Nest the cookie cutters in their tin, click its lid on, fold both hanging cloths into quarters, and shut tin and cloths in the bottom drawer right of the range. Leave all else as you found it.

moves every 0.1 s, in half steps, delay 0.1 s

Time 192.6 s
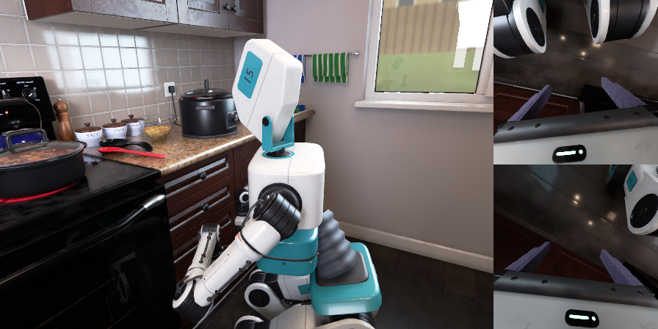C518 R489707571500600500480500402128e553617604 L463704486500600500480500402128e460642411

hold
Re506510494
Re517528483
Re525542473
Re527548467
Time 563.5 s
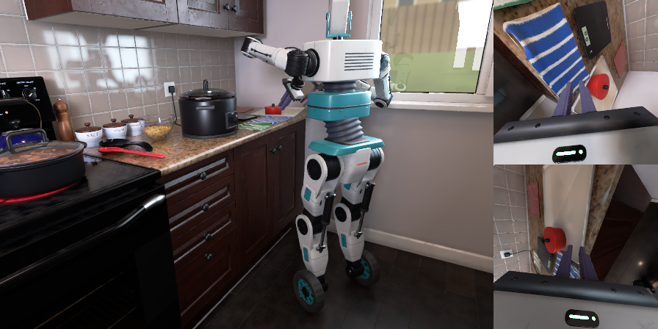C518 R583560734431569524561572468019e689551695 L545560699463572559463431562019e503479647

R483494479492522494536 L474490503488512496536
R483490479490524492500 L470490503486514495500
R481490477488524492500 L468490503486516493500
R479490475488526492500 L468488503486516493500
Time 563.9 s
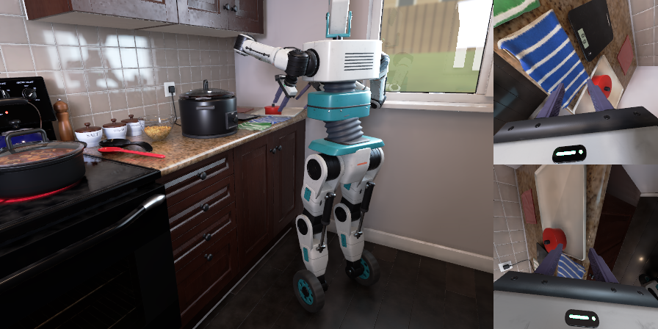C518 R579558730440574530559566453065e678553699 L539557700471579555467438571066e493476636

R479490475488526492500 L468488501486516493500
R481490475488526492500 L466488503486516493500
R479492473488526492500e427486521 L466488503486516493500
R479490473488526490500e431474527 L468488503486516493500
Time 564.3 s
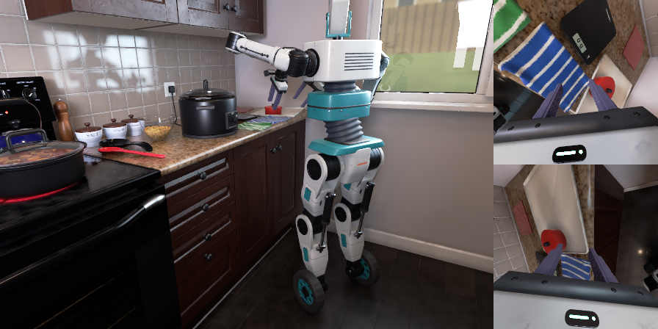C518 R574556724451580534551558436065e661552704 L532555701482585549474448581066e486475624

R481490473488526490500e435468528 L468488501486516493500
R481490473488524492500e441462526 L468488501486516493500
R479490473488524492500e451446534 L468488501486516493500
R479490471488526492500e460424543 L470490501486516493500
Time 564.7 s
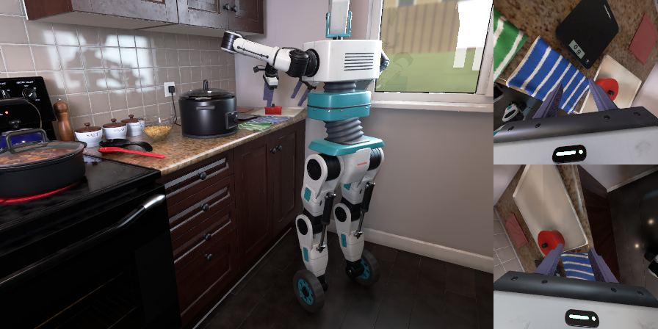C518 R571554719462586535542550424065e651546709 L526552701491590542481457588066e483475618

R481490471488526492500e463416539 L472492501486518495500
R481490473488524492500e463422531 L476496501486518497500
R481490471486524491500e459430520 L480498503486516497500
R481490471486526493500e456438510 L482500503488518498500
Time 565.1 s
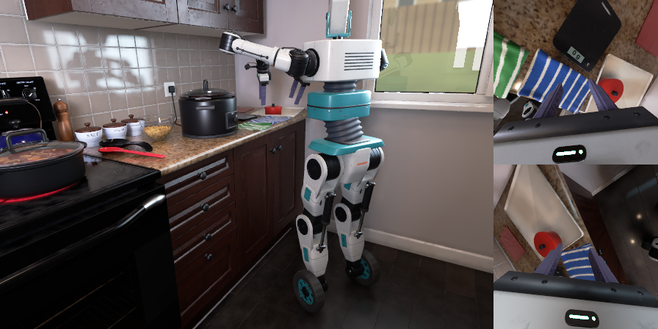C518 R566552712477591534527539412065e639525718 L519551701500595531493469595066e481477616

R479490471488526494500e454446502 L486502501490518498500
R479494471488526494500e456458496 L488508500488518498500
R477498473488526496500e460468492 L492510502488518498500
R475504475488524498500e464474491 L496512504490520500500
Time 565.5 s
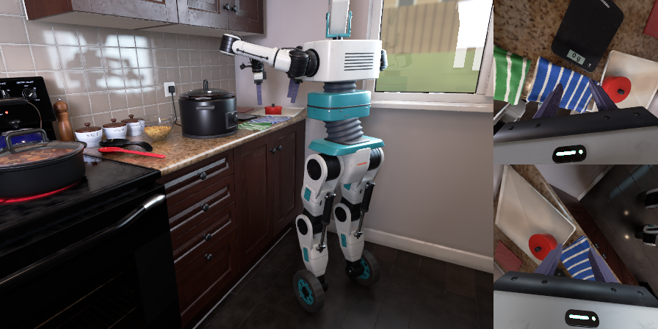C518 R562550706488595530512531406065e631516718 L516551701506597523504477597066e482478618

R475508475488524500500e474480493 L500514504492520502500
R475512475488526502500e476478493 L502516502492520502500
R473516475488526504500e480482493 L504518502492520500500
R473520477488526504500e484490493 L504518504492520500500
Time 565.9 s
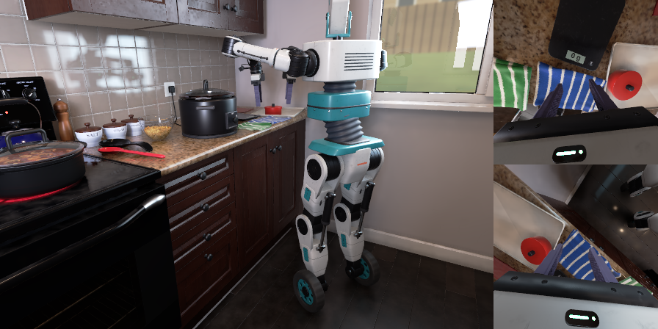C518 R556552701494597523493522403065e624511716 L516554702508599514520484597066e483480623

R471524477488526506500e484490493 L504518504490520502500
R471524477488526506500e484486493 L504520502490520502500
R471524479490526506500e486488493 L504520504492520502500
R471524479490526508500e486490493 L502518502492520502500
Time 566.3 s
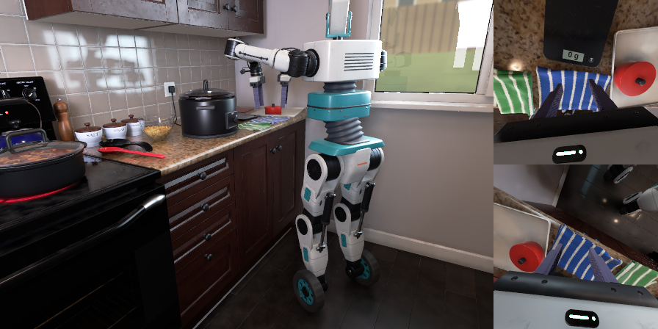C518 R550557696495599515472513405065e620508714 L517559703510599506535491593066e486482629

R471524479490526508500e488496494 L502518502492520500500
R475522481490524506500e490502494 L504516502492518500500
R477520483490520504500 L504514502494514502500
R482514487494514504500 L502510502496510502500
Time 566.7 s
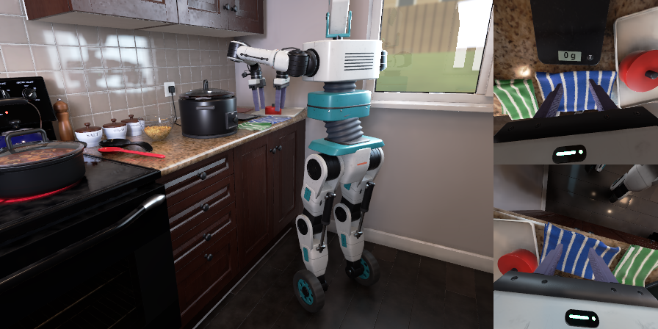C518 R543562691493599509453505412065e617507712 L517563703510599498549497587066e489484634

R488508492496510504500 L500508502496508500500
R494504494498506502500
hold
hold
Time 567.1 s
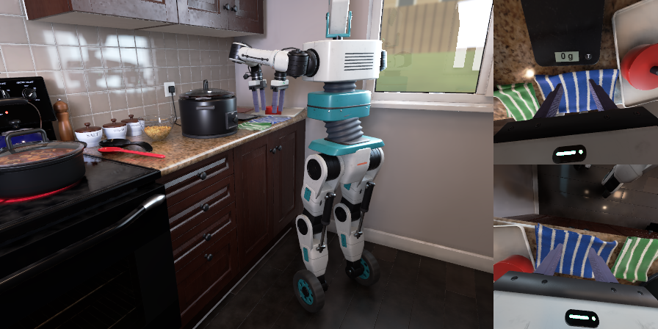C518 R540564689492599506446500416065e615509711 L518564704509599494554500584066e490486637

hold
hold
R500514500500502500500 L500514500500504500500
R500528498500504502500 L502528500502506502500
R500534498498504502500 L504534500502506502500
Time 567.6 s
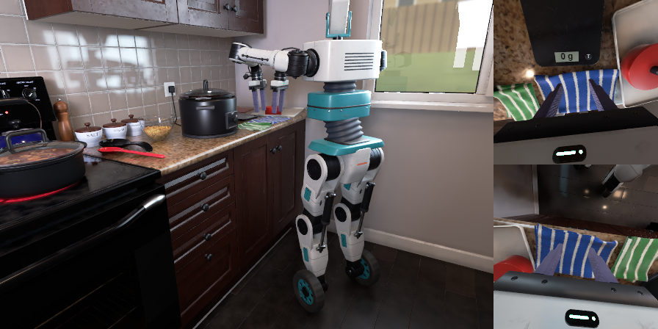C518 R540566689492599506445500416065e615509711 L518565704509599494555500584066e490486637

R502532498498504500500 L504532500500504500500
R502532500500504500500 L504532500500504500500e504510508
R500530498 L502530502500504500500e504508506
R500518498500502500500 L502518500
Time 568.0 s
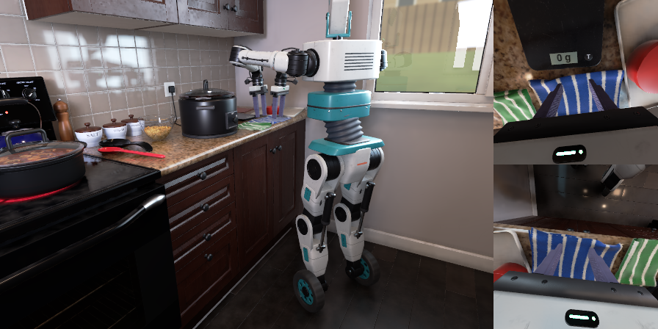C518 R541574688491599505442499418065e617514711 L518574704508600494558500581066e491490638

hold
L500500500
hold
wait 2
R500502500
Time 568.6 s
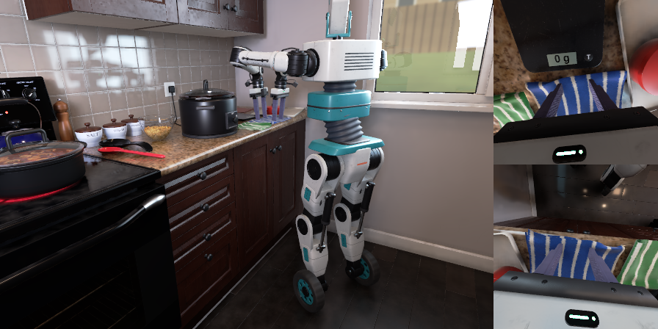C518 R541575688491599506442500419065e616515711 L519575704508599494559500581066e491490638

L500504500
R500504500 L500506500
R500506500 L502506500
R500506500 L502506500
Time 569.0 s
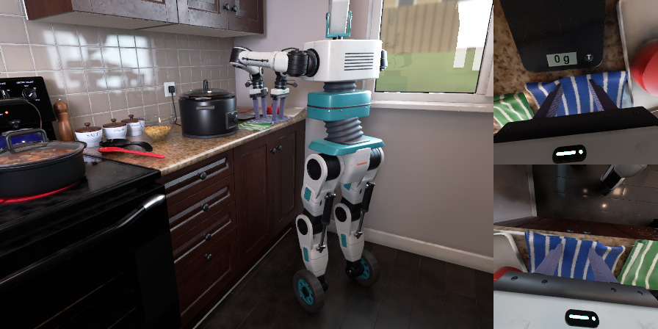C518 R541576688491599506442500419065e616515711 L519576704508599494559500581066e491491638

R500506502 L500506500
R498506502 L500506500
R498506500 L500506500
R500508500 L500506498
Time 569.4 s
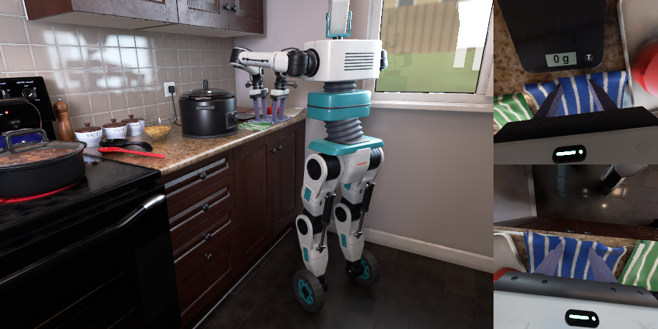C518 R540577689491599506442500419065e616516710 L519577704508600494559500581066e491491639

L500508498
hold
hold
R500506500500500500495 L500508500498500500494
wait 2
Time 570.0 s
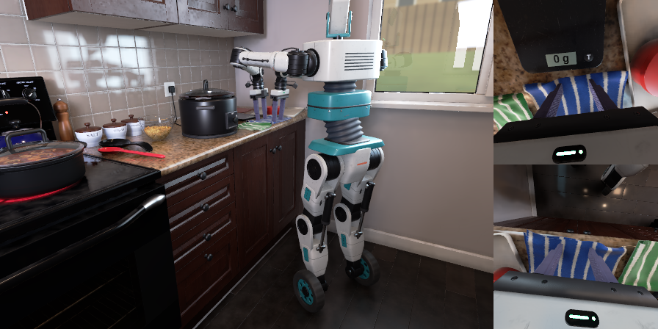C518 R541577689491599506442500419065e616516710 L519577704508600494559500581066e491491639

L500508498500500498500
hold
hold
R500506500500500500495 L500508498498500500496
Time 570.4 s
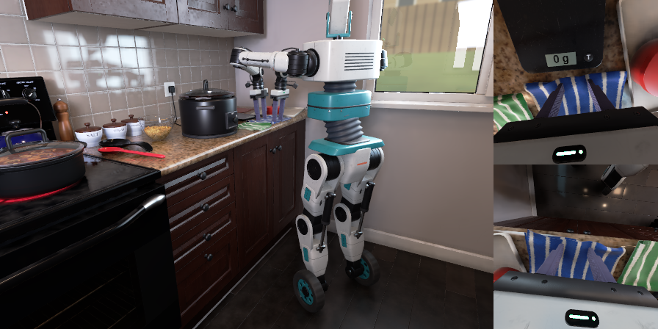C518 R540577689491599506442500419061e616516710 L519577704508600495559499581060e491491638

hold
hold
R500508500
R500508500498500500495 L500508498500500500495
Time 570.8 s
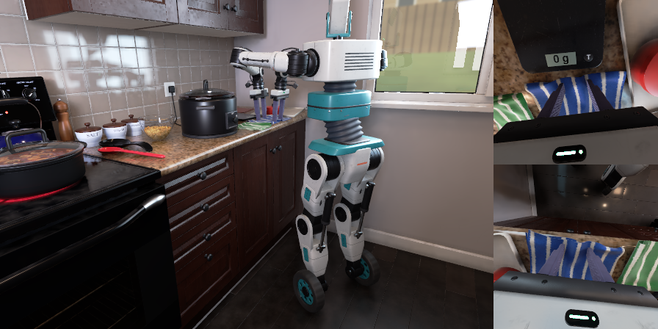C518 R540577689491599506442500419056e616516710 L519577704508600494559500581056e491491639

hold
hold
R500506500
R500506500500500500496 L500508498498500498495
hold
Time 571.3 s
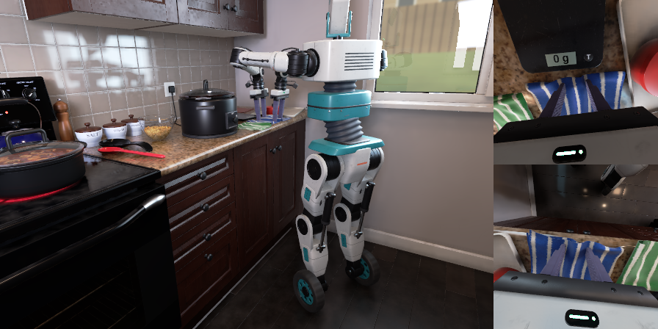C518 R540577688491599506442500419051e617516710 L519577704508600495559500581051e491491639

R498508500
hold
R500506500500500500494 L500510500500500500495
hold
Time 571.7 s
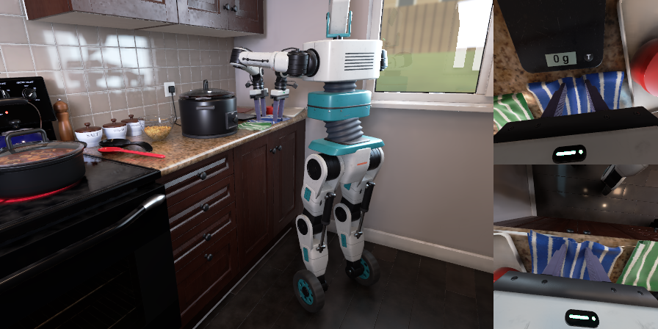C518 R540577688491599506442500419041e616516710 L519577704508600495559500581041e491491639

hold
hold
R500508500498500500496 L500508498498500500495
hold
hold
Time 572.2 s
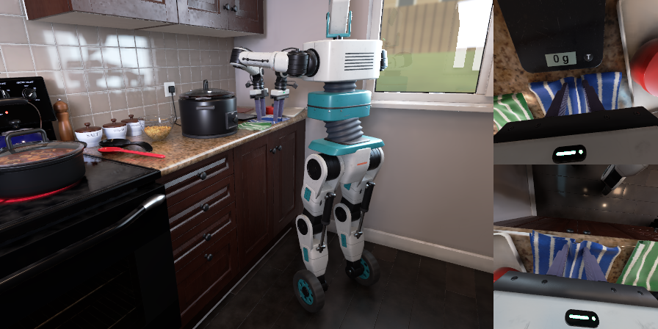C518 R540577688491599506442500419037e617516710 L519577704508600494559500581037e491491639

hold
R500506502500500500495 L498510498500500498495
hold
hold
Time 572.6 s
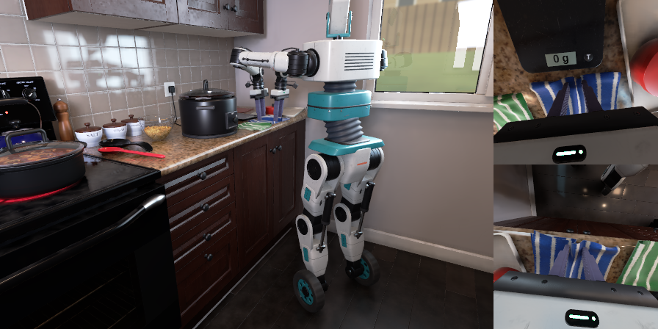C518 R540577688491599506442499418032e617516710 L519577704508600495559499581032e491491638

L500508498498500500500
R500508500500500500495 L500508498498500500496
hold
R500506500
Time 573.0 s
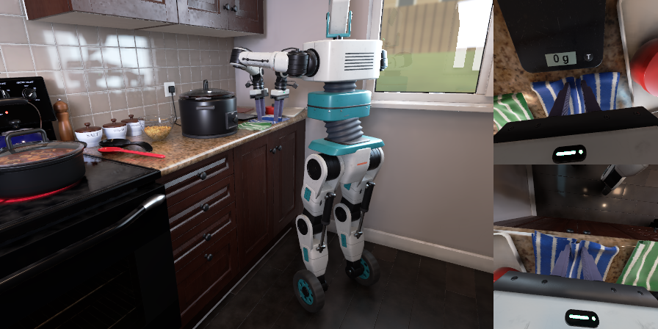C518 R540577688491599506442500418028e617516710 L519577704508600495559500581028e491491639

hold
R500508500500500500495 L498508500498500500495
hold
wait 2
R500506500498502498495 L498508498500500500495
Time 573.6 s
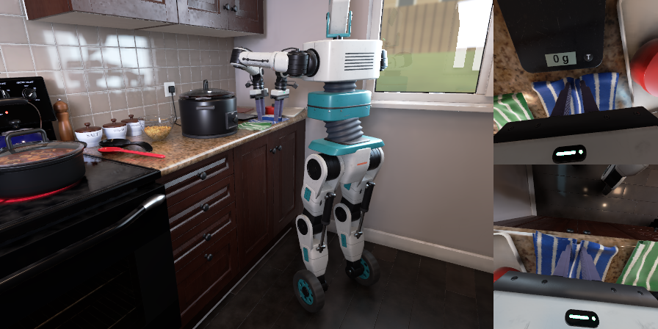C518 R540577688491599506442500418023e617516710 L519577704508600494559500581023e491491639

hold
R500508502500500500500
hold
R500506500500500500495 L498508498498500500495
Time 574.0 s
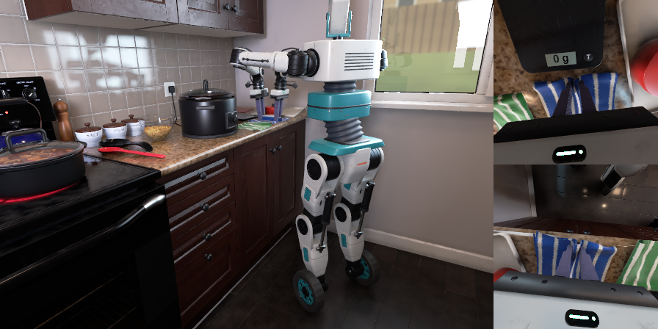C518 R540577688491599506442499419018e616516710 L519577704508600495559500581018e491491639

hold
hold
hold
R500506502500500500495 L500508498500500500496
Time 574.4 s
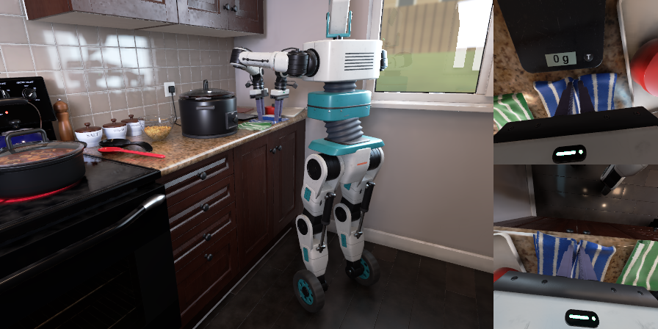C518 R540577688491599506442499419014e616516710 L519577704508600494559500581014e491491639

hold
hold
hold
R500508500500500500497 L498508498498500498497
L498508498498500498497
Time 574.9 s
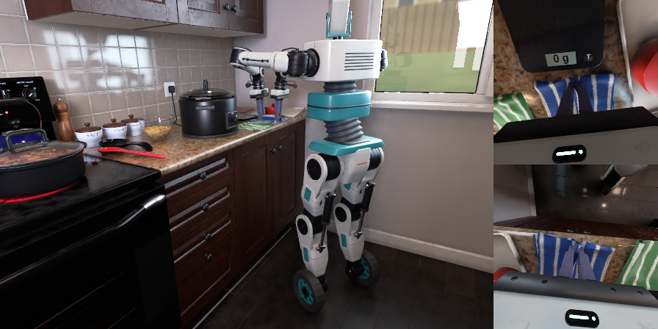C518 R540577688491599506442499419010e617516710 L519577704508600495559500581010e491491639

R500508500
hold
hold
R500506500
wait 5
R500506500
hold
hold
hold
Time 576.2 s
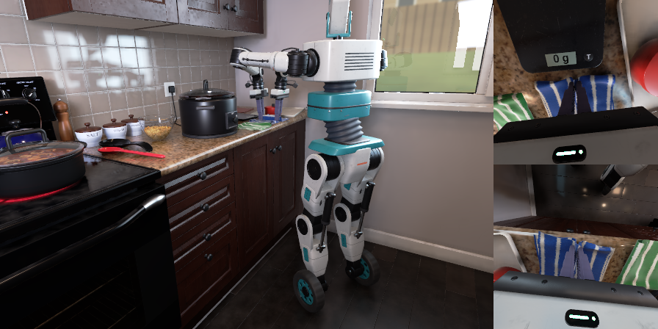C518 R540576688491599506442499419007e617516711 L519577704508599494559500581006e491492638

hold
hold
hold
hold
hold
L500510500
hold
L498508498
R500506500
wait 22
R500508500
hold
R500506500
hold
hold
hold
hold
hold
hold
R500508500
hold
hold
hold
hold
hold
hold
hold
hold
hold
hold
hold
hold
hold
hold
R500504500 L498506498
R500500500 L498502498
R500496500 L498496500
R500492500 L500490500
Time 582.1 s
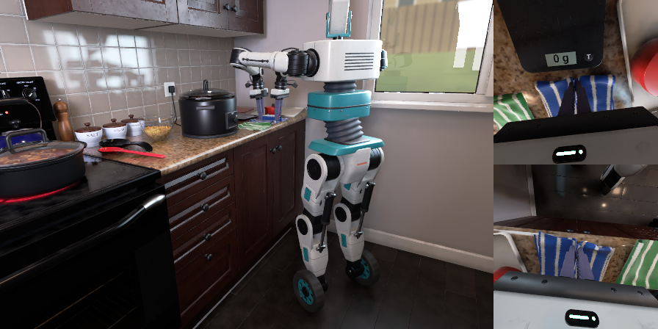C518 R540576689491599505442499419006e617515711 L519577704509599494559500581006e491491638

R502486500 L500484500
R502480500 L500480500
R500478500500500500495 L500478500
R498478500 L500478500500500500495
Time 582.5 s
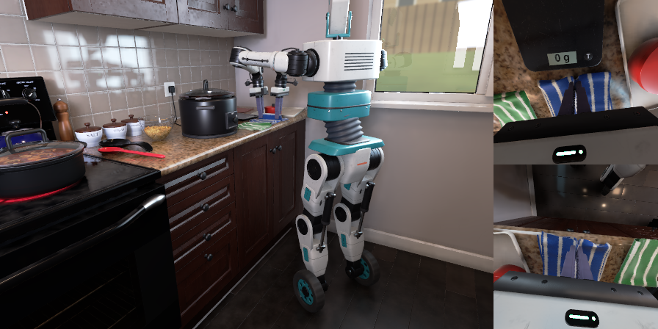C518 R541573689491599506442499419005e617514711 L519574704509599494559500581005e490490638

R500480500 L500480500
R500482500 L500484500
R500486500 L500488500
R500490500 L500490500
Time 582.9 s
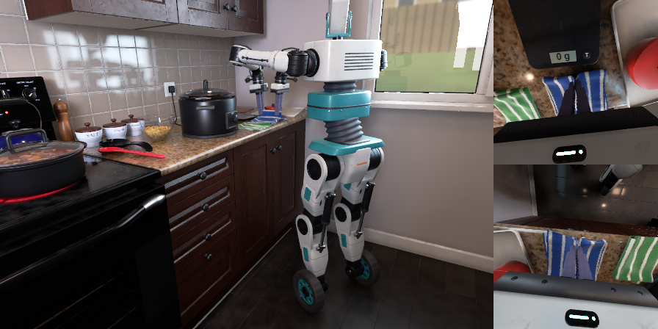C518 R540568689491599506442499419003e616512711 L519569704509599494559500581003e490488637

hold
hold
hold
hold
hold
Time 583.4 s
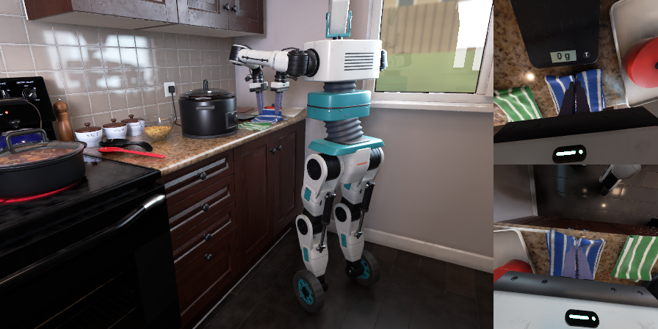C518 R540567688491599506442499419003e616511711 L519568704509599494559500581003e490488637

hold
hold
R500500498
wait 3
R500492500500500498500 L500490500
R500482498 L500480500500498502500
R502472498 L500470498
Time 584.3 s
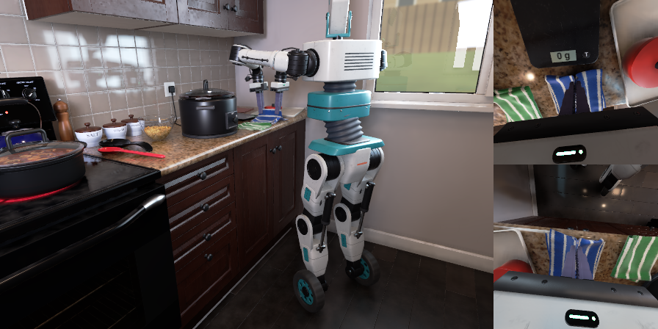C518 R540566688492599506442500419003e615510711 L519566704508599494559500581003e490487637

R502464498 L502464498e502478496
R502458500 L500456498e504474498
R502456498 L500454498e502478494
R500460496500498500500 L500456496e502478494
